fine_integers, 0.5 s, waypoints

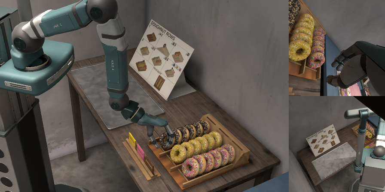R 585 -13 943, 37 -26 -89, 91 31 28, 24, tips 15 26 124, 21 64 125, 4 65 125. Base. Camera 836 -1046 1903, -25 78 -57, 95 31 1
58483,-1285,94265,16115,21368,162,2352,1539,2593,12436,2119,6390,12533,377,6500,12508,0,0,0

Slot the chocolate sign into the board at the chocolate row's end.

55181,-1207,91029,11998,21917,-2323,1924,1544,2802,12387,2120,6451,12470,377,6301,12425,-3,4,6
